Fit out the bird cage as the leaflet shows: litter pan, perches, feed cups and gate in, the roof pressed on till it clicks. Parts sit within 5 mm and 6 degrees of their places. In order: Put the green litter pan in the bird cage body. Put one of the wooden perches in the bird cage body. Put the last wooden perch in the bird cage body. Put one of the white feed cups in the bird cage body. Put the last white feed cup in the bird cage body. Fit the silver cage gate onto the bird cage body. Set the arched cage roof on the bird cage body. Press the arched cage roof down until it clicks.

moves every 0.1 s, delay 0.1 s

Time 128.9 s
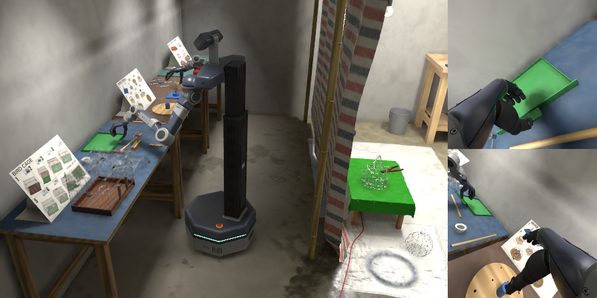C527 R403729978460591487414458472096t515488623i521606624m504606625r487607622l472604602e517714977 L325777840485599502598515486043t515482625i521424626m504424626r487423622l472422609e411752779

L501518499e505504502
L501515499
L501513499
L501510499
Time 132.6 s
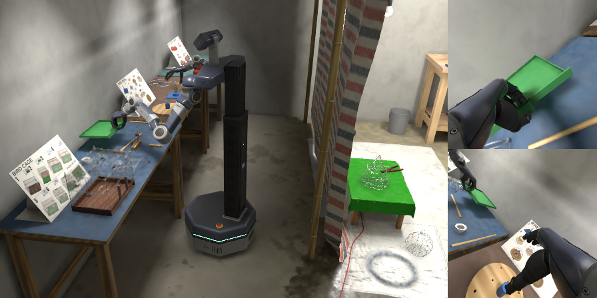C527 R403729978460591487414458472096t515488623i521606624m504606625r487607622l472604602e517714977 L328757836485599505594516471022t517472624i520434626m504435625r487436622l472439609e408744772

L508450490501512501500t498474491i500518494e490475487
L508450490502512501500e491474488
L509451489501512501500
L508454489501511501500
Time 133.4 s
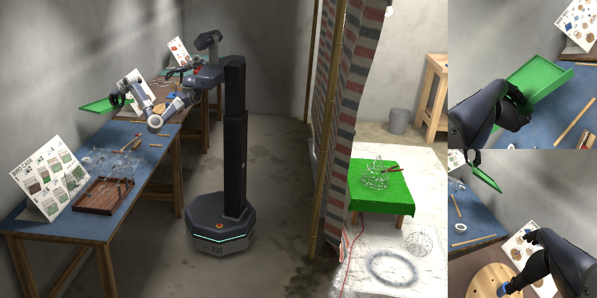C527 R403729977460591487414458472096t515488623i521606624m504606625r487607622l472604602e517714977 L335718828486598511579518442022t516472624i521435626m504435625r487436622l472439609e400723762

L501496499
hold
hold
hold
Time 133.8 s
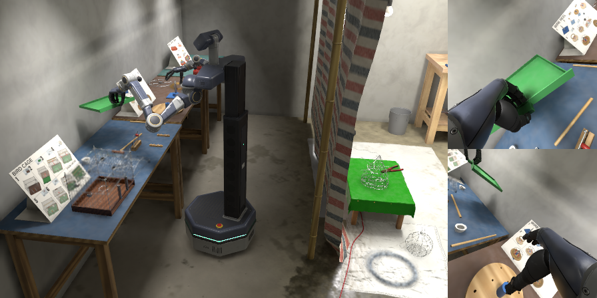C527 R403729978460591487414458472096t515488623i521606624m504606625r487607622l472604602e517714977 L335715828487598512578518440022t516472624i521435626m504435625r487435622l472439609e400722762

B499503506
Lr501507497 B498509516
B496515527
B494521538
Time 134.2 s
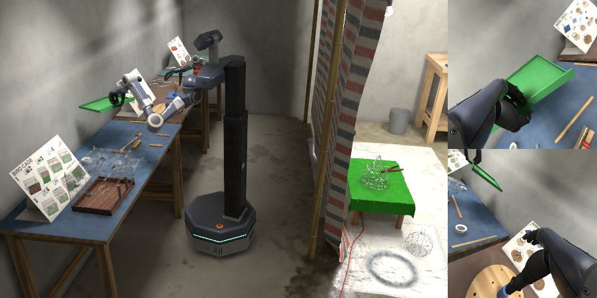C527 R399730973460591485415458469096t515488623i521606624m504606625r487607622l472604602e511714974 L336715821486598511580518443022t515472624i521435626m504435625r488435622l472439609e403722755

B492527548
Lr500506498 B490531557
B488535564
B487538569
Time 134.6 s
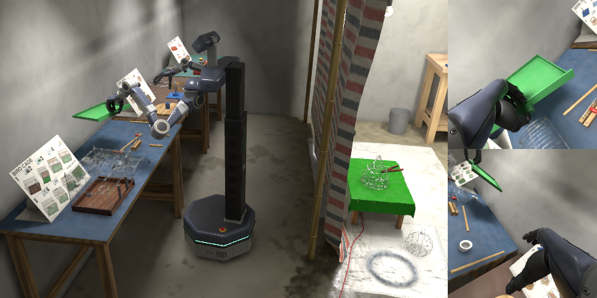C527 R382729948463591480420458458096t515488623i521606624m504606625r487607622l472604602e495714966 L340715789485598510587518454022t515472624i521435626m504435625r488435622l472439609e414722735

B487540573
B486541576
B486541577
B486541576
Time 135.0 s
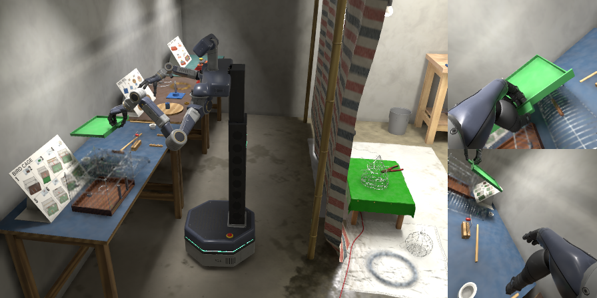C527 R362729903468591472431458441096t515488623i521606624m504606625r487607622l472604602e469714946 L357715739483598506595518475022t515472624i521435626m504435625r487435622l472439609e441722703

B487539573
B488537568
B489534562
B490530554
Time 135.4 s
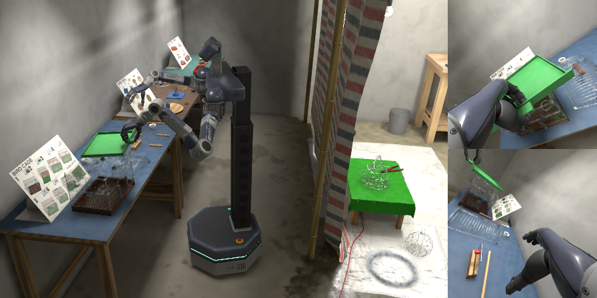C527 R353729854475591466446458427096t515488623i521606624m504606625r487607622l472604602e447714921 L385715693482598502598518497022t515472624i521435626m504435625r487435622l472439609e475722677

B492524546
B494519536
B496514525
B498508513
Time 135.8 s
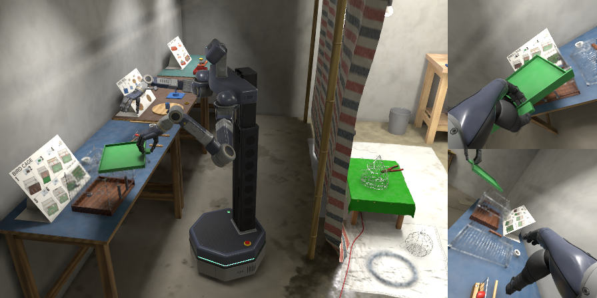C527 R354729821481591463458458419096t515488623i521606624m504606625r487607622l472604602e436714900 L410715666482598500598518512022t515472624i521435626m504435625r487435622l472439609e502722664

hold
hold
hold
hold
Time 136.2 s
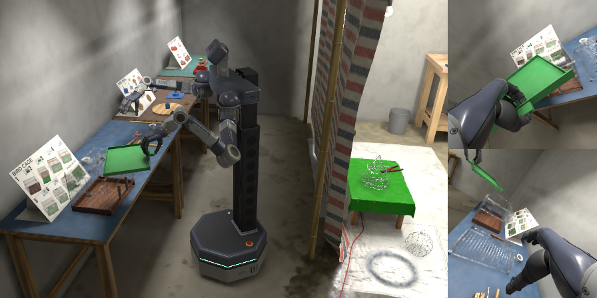C527 R354729818481591462459458419096t515488623i521606624m504606625r487607622l472604602e435714899 L412715664482598499597518513022t515472624i521435626m504435625r487435622l472439609e504722664

hold
hold
hold
hold
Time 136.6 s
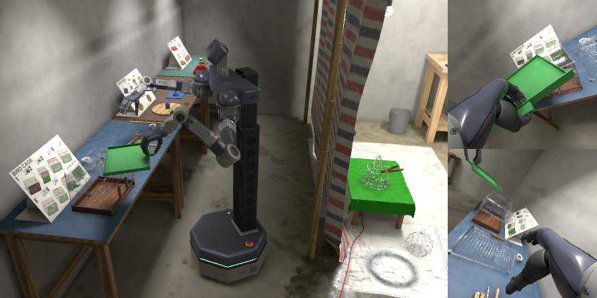C527 R354729818481591462459458419096t515488623i521606624m504606625r487607622l472604602e435714899 L412715664482598499597518513022t515472624i521435626m504435625r487435622l472439609e504722664

L511499505500502501500
L523499509500504501500r501507497
L534499512500505502500
L540502515500507502500
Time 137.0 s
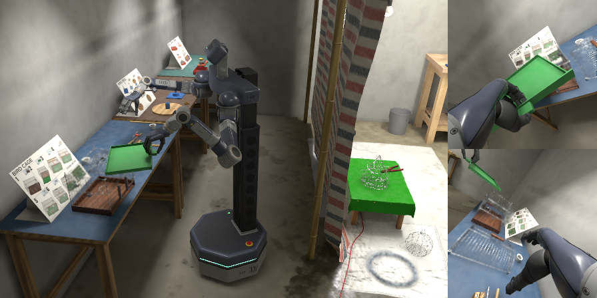C527 R354729818481591462459458419096t515488623i521606624m504606625r487607622l472604602e435714899 L416715666482598500598518510022t515472624i521435626m504435625r487435622l472439609e507724664

L537516512500508501500e527523514
L530530507500509501500
L519541501501511501500
L510545496501512501500
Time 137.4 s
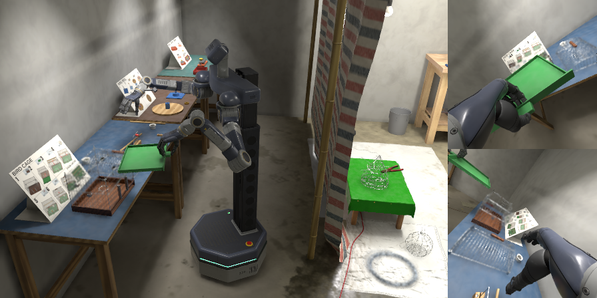C527 R354729818481591462459458419096t515488623i521606624m504606625r487607622l472604602e435714899 L431723671480598501598520499022t515472624i521435626m504435625r487436621l472439609e518735671

L504547494500511501500
L500546493500509501500e505523522
L498546492500509501500
L498546491500509501500
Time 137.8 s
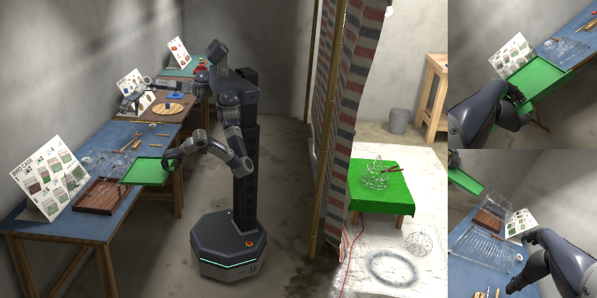C527 R354729818481591462459458419096t515488623i521606624m504606625r487607622l472604602e435714899 L433744669480598505596521483022t515472624i521435626m504435625r487436621l472439609e522749682

L498546491500509502500
L498546492500510502500
L498545493500508501500e498508509
L498542495499505501500e498506508
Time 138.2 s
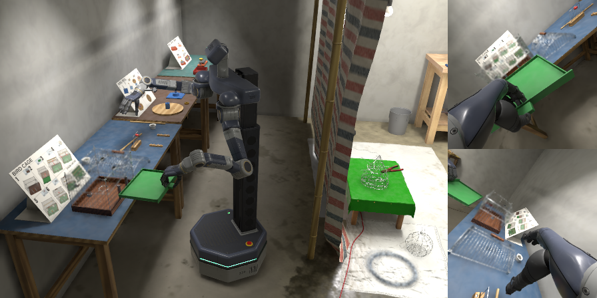C527 R354729818481591462459458419096t515488623i521606624m504606625r487607622l472604602e435714899 L432768665480598509592522468022t515472624i521435626m504435625r487435621l472439609e520756690

L496534495499504501500
L493525497500503501500
L491516497
L491510497
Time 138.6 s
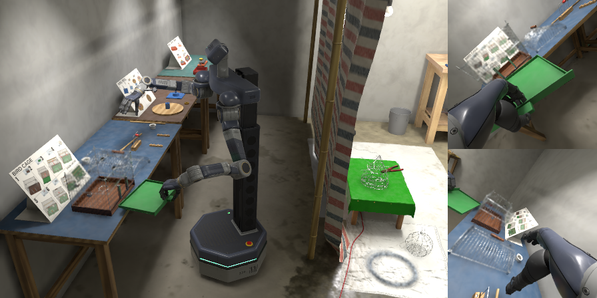C527 R354729818481591462459458419096t515488623i521606624m504606625r487607622l472604602e435714899 L429781663480598510590522463022t515472624i521435626m504435625r487436621l472439609e519757692

L494504498
hold
hold
hold
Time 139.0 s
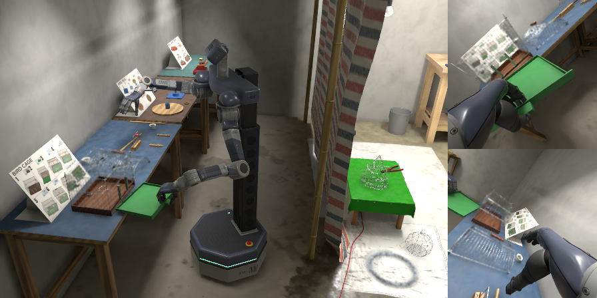C527 R354729818481591462459458419096t515488623i521606624m504606625r487607622l472604602e435714899 L426784662480598510590522463022t515472624i521435626m504435625r487436621l472439609e517757691

hold
L497502498502500499500
L492505497503500497500
L489504498503500497500
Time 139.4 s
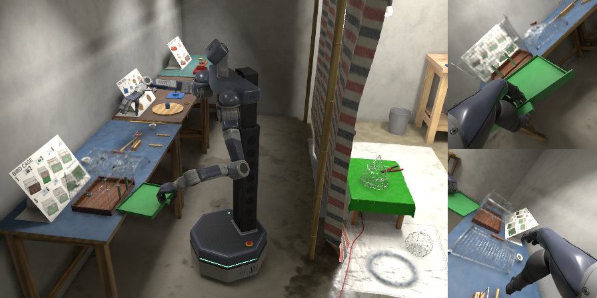C527 R354729818481591462459458419096t515488623i521606624m504606625r487607622l472604602e435714899 L426785662481598510591521463022t515472624i521435626m504435625r487435621l472439609e516757690

L488502499
L487500500501500500500
L487499501t499474491m501505498r501505498
L491498496
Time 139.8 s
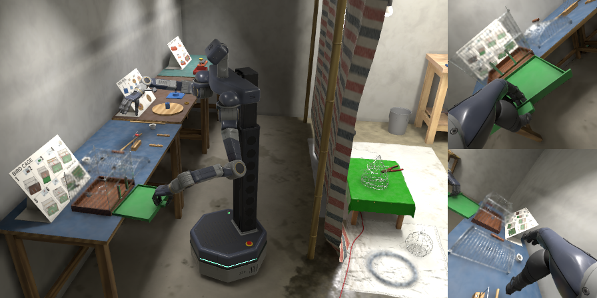C527 R354729818481591462459458419096t515488623i521606624m504606625r487607622l472604602e435714899 L421787661485598514591519464022t516472624i521435626m504436625r488437621l472439609e511754686

L495498491
L497499489
L498498490
L497499498500498501500t498474491m500505499r500504498
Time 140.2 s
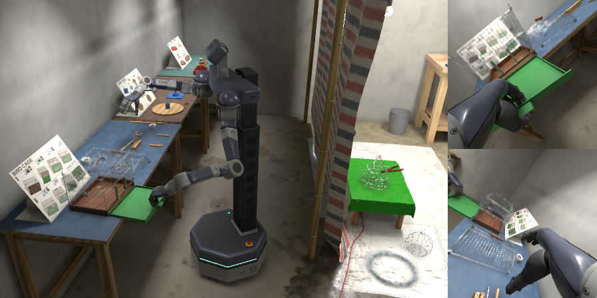C527 R354729818481591462459458419096t515488623i521606624m504606625r487607622l472604602e435714899 L417786658485598514591519464022t516472624i521435626m505435625r488436621l472439609e508752683

L496499507500496501500
L495499511499496500500
L493498511500496501500e502503503
L493498510500496501500
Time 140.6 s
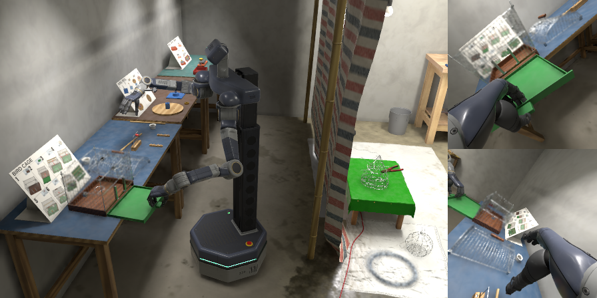C527 R354729818481591462459458419096t515488623i521606624m504606625r487607622l472604602e435714899 L415786659485598512593519468022t516472624i521435626m505435625r488436621l472439609e508753685

L493499510500497501500r500503499
L493499510500497501500
L494500509
L497499506500499500500
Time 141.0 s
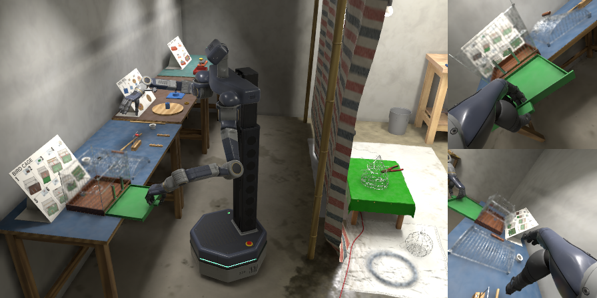C527 R354729818481591462459458419096t515488623i521606624m504606625r487607622l472604602e435714899 L412786663484598512594519473022t515472624i521435626m505435626r487435621l472439609e509755686

L499499503
L500499501501499501500
hold
L501499500500500501500
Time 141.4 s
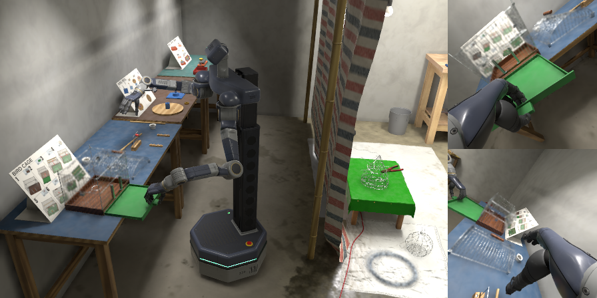C527 R354729818481591462459458419096t515488623i521606624m504606625r487607622l472604602e435714899 L411786665484598512595519475022t515473624i521435626m505435626r487435621l472439609e508755687

hold
L502499500
L507499499
L514499497
L517498496
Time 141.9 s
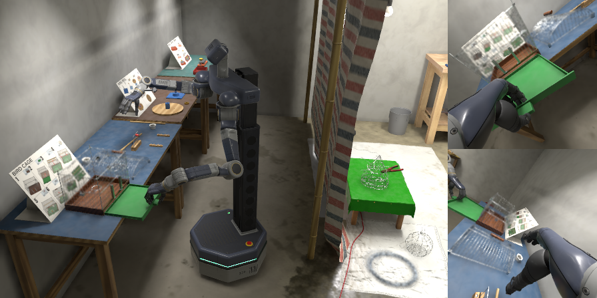C527 R354729818481591462459458419096t515488623i521606624m504606625r487607622l472604602e435714899 L412786664484598512595519475022t514472624i521435626m505435626r487435621l472439609e509755687

L518498496t501474491m500506497
L518499496
L517500496
L514499497
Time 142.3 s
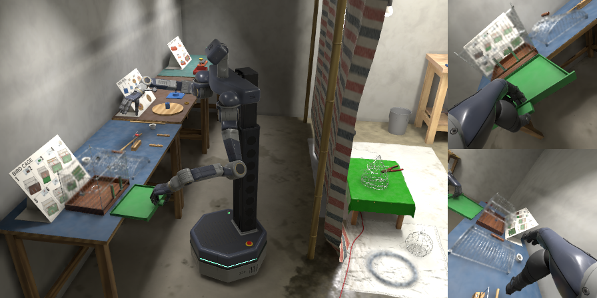C527 R354729818481591462459458419096t515488623i521606624m504606625r487607622l472604602e435714899 L419786663483598511595519475022t514472624i521435626m505435625r487434621l472439609e513757690

L511498498
L507499499
L504499499t502474491
hold
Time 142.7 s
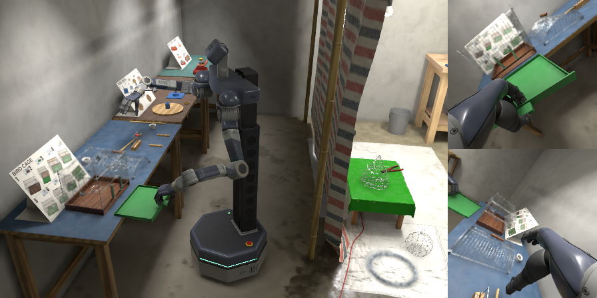C527 R354729818481591462459458419096t515488623i521606624m504606625r487607622l472604602e435714899 L424786661483598511595519475022t514472624i521435626m505435625r487434621l472439609e515758691

hold
hold
L496499500501502500500
L491498499501504501500
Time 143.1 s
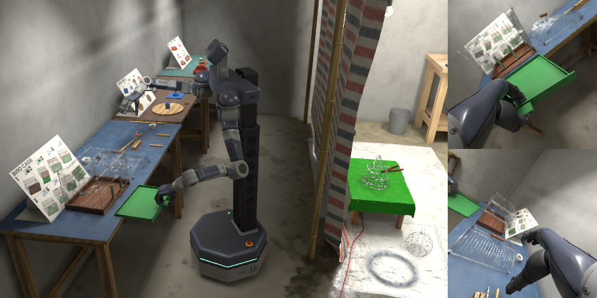C527 R354729818481591462459458419096t515488623i521606624m504606625r487607622l472604602e435714899 L424786661484598512595519474022t514472624i521435626m505435625r487434621l472439609e516758691

L490498499501505501500
L490498499501504502500
L491497499501503502500
L493497500501503501500t503474491i499518494
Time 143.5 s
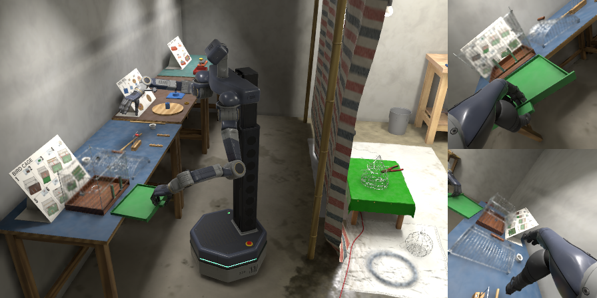C527 R354729818481591462459458419096t515488623i521606624m504606625r487607622l472604602e435714899 L419786661484598514593520468022t515472624i521435626m505435625r487434621l472439609e512755687

L497498500501502501500
L499498500
hold
L501499500
hold
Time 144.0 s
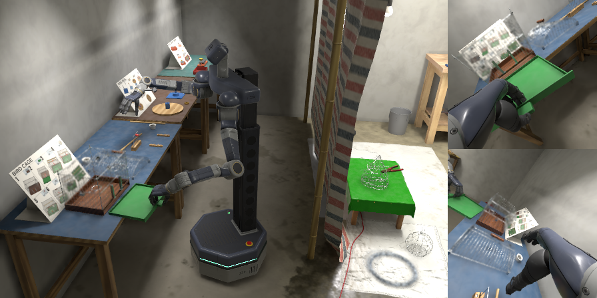C527 R354729818481591462459458419096t515488623i521606624m504606625r487607622l472604602e435714899 L417786661484597516592521466022t516472624i521435626m504435625r487435621l472439609e509754685

hold
L497500503500501499500e498496495
L492501506499501498500
L490500507499500498500
L489500506
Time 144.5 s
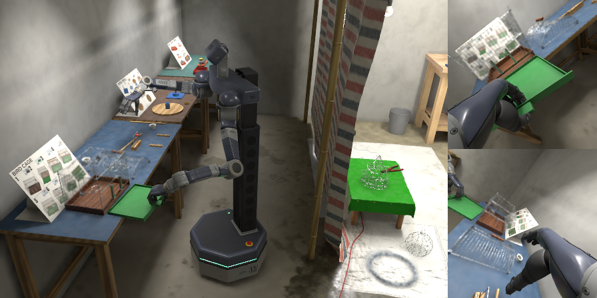C527 R354729818481591462459458419096t515488623i521606624m504606625r487607622l472604602e435714899 L415786662486598515592518465022t516472624i521435626m504435625r487435621l472439609e509753684

L488500503500500499500
L489499500
L492498495
L495498491
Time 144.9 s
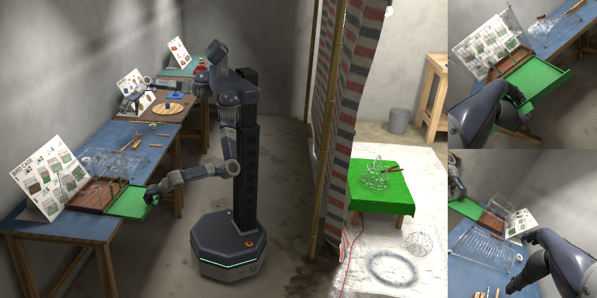C527 R354729818481591462459458419096t515488623i521606624m504606625r487607622l472604602e435714899 L410787663488598515592516466022t517472624i521435626m505436625r487437620l472439609e505751682

L497499489
L498499491t500473491i499518493m500505499
L496499499500498501500
L494499507500496501500
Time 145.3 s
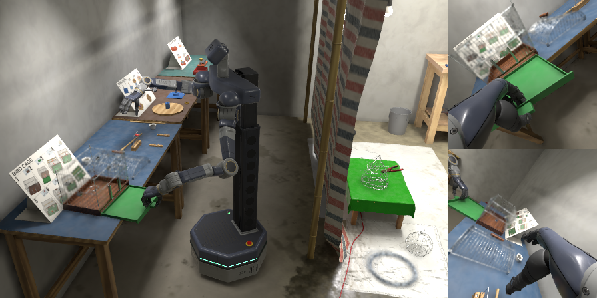C527 R354729818481591462459458419096t515488623i521606624m504606625r487607622l472604602e435714899 L408787659488598515592517466022t516473624i520436626m504436625r487436620l472439609e502749680

L492499510500496500500
L490499509
L489499509500499501500
L491499507500498501500
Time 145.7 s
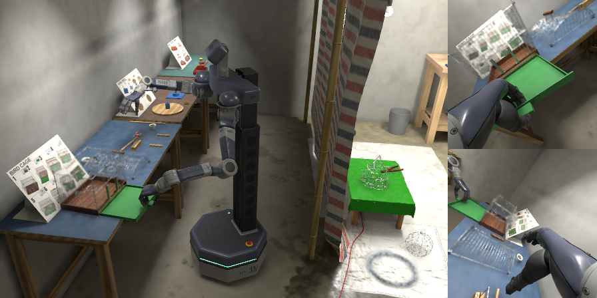C527 R354729818481591462459458419096t515488623i521606624m504606625r487607622l472604602e435714899 L404787662487598514594516470022t515473624i520436625m504436625r487436620l472439609e501750681

L494499505
L498499503
hold
hold
L507499499
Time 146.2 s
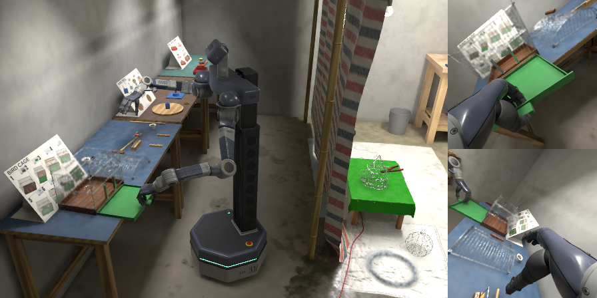C527 R354729818481591462459458419096t515488623i521606624m504606625r487607622l472604602e435714899 L402787664487598514594517471022t515473624i520436625m504436625r487436620l472439609e500751682

L514499497e509500500
L517499496
L518499496
L518499496
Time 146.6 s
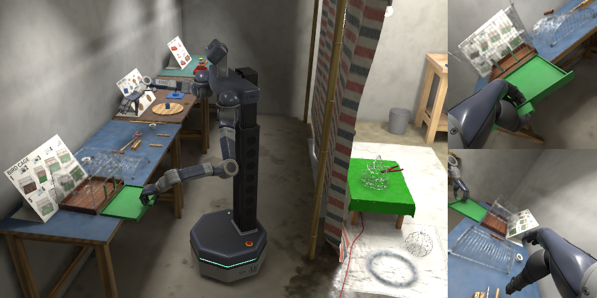C527 R354729818481591462459458419096t515488623i521606624m504606625r487607622l472604602e435714899 L406787663487598513594517471022t515473624i520436626m504436625r487436620l472439609e503751682

L517499496
L515499497501500500500i501518494m500505498r500502500
L512499497
L507499498
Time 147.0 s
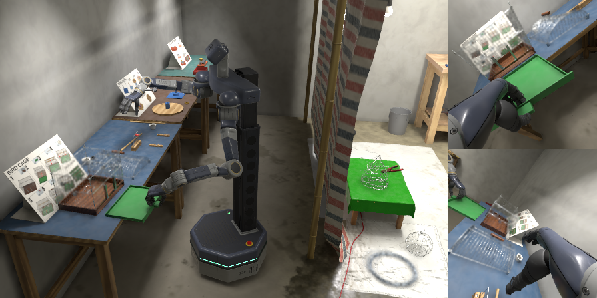C527 R354729818481591462459458419096t515488623i521606624m504606625r487607622l472604602e435714899 L413787661487598514594517471022t515473624i520436626m504436625r487436621l472439609e508753684

L504499499
hold
hold
hold
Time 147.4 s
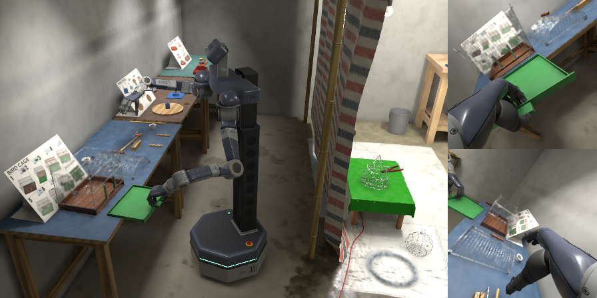C527 R354729818481591462459458419096t515488623i521606624m504606625r487607622l472604602e435714899 L415787660487598514594517471022t515473624i522435626m504435625r487435621l472439609e509753684

L496497500501502501500
L492496499501503502500
L491496499501504503500
L491496499502504504500
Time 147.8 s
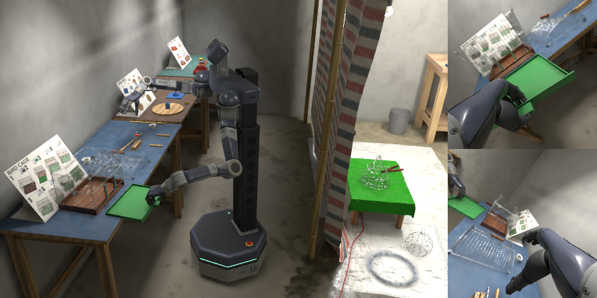C527 R354729818481591462459458419096t515488623i521606624m504606625r487607622l472604602e435714899 L413786660486598515593519469022t515472624i522435626m504435625r487435621l472439609e507752683

L493496499502503503500
L495496499501502502500r501504498
L498497500500501502500
hold
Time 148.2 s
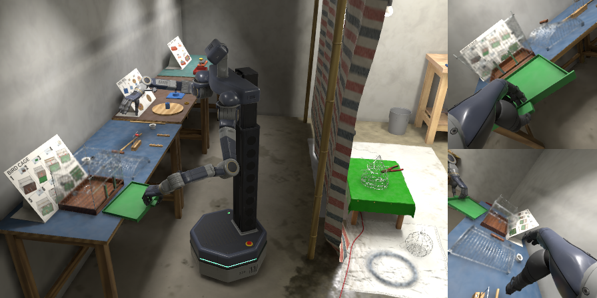C527 R354729818481591462459458419096t515488623i521606624m504606625r487607622l472604602e435714899 L409785660483597518591522465022t515472624i522435626m504435625r487435621l472439609e503750681

L501498500
hold
hold
hold
L496499501499500501500
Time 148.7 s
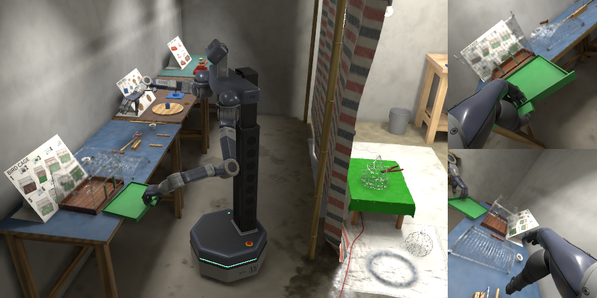C527 R354729818481591462459458419096t515488623i521606624m504606625r487607622l472604602e435714899 L409785660483597517591522465022t515472624i522435626m504435625r488434621l472439609e503750681

L491499502497500501500
L488498502m500506497r500503499
L488498502499500500500
L489498501
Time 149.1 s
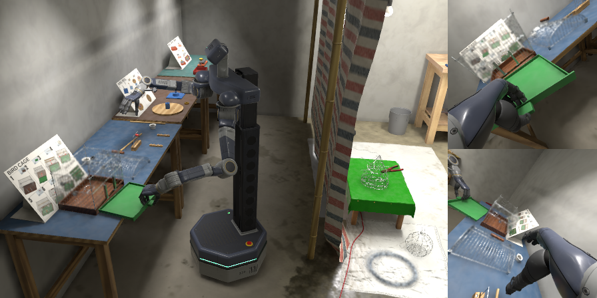C527 R354729818481591462459458419096t515488623i521606624m504606625r487607622l472604602e435714899 L405785660483597515591521464022t515472624i522435626m504435625r488434621l472439609e501749681

L489498500
L492498496
L496498492
L498498490t503474491i498519493e495492494
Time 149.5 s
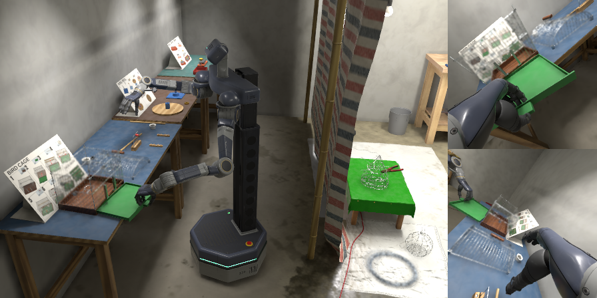C527 R354729818481591462459458419096t515488623i521606624m504606625r487607622l472604602e435714899 L400785659484598514591520464022t515472624i522435626m504435625r488434621l472439609e497747679

L499499492
L498499499500498501500
L496499508500495501500
L496499512500494501500
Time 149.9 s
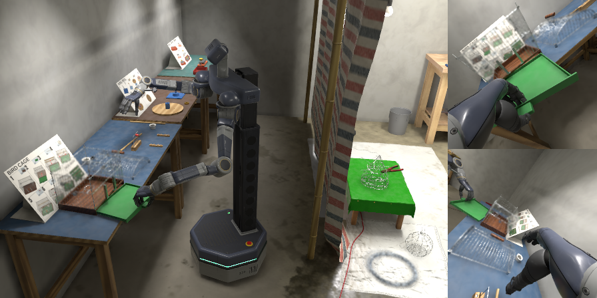C527 R354729818481591462459458419096t515488623i521606624m504606625r487607622l472604602e435714899 L399785657483598514592521466023t514472624i521435626m504434625r487433621l472439609e495745678

L496498512500495501500
L496499511500496501500
L496499510500496501500
L498499506t506474491
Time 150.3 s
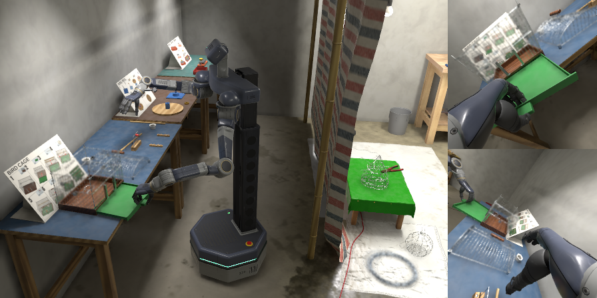C527 R354729818481591462459458419096t515488623i521606624m504606625r487607622l472604602e435714899 L397785662482598513594521472023t514472624i521435626m504434625r487433621l472439609e497748680

L500498503
L500498501501499501500
hold
hold
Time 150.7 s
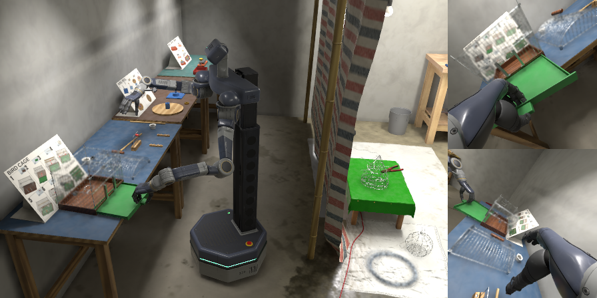C527 R354729818481591462459458419096t515488623i521606624m504606625r487607622l472604602e435714899 L396785663482598513594521474023t515472624i521435626m504434625r487433621l472439609e497749681

hold
L494499503500499501500
L487500507
L484500510500498501500
L483499510
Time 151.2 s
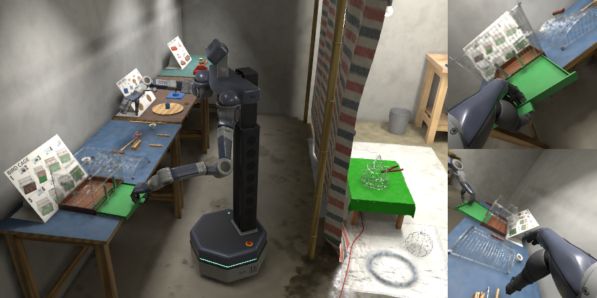C527 R354729818481591462459458419096t515488623i521606624m504606625r487607622l472604602e435714899 L393785665482598513594521474023t515472624i521435626m504434625r487433621l472439609e495749681

L483499510500498501500
L482499509
L478499508e482492497
L475499508
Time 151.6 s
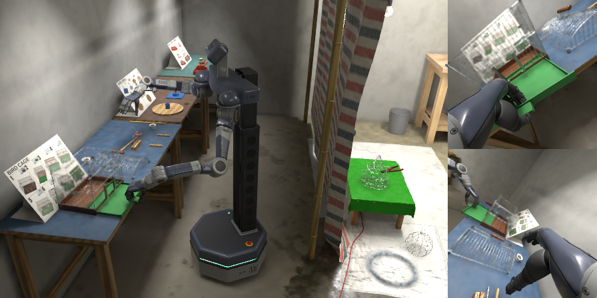C527 R354729818481591462459458419096t515488623i521606624m504606625r487607622l472604602e435714899 L385785669482598512595521476023t515472624i521435626m504434625r487434621l472439609e490748682

L474499508
L475498507
L480498506
L487498504
